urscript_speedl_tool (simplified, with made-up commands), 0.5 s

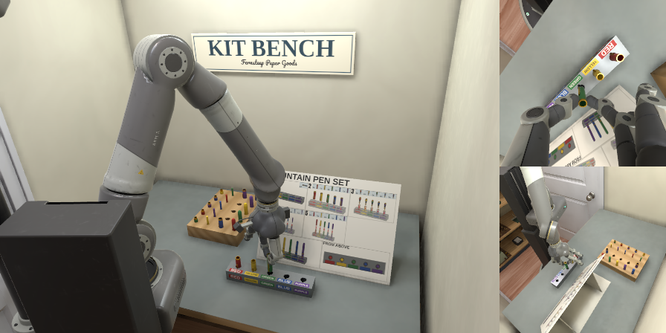R 8 768 922, -2 100 5, -36 -6 93, 10, tips 0 -18 175, 30 104 173, 0 15 177, -30 98 175. Base. Camera 875, -3 45 89, 100 6 0

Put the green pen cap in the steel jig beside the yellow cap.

speedl(in_tool([0.000, 0.000, 0.010, 0.01, 0.00, 0.01]), a=5)
rq_move(255)
set_thumb([0.000, 0.000, 0.000])
set_index([0.000, 0.000, 0.000])
set_middle([0.000, 0.000, 0.000])
set_ring([0.000, 0.000, 0.000])
set_base([0.000, 0.000, 0.000])
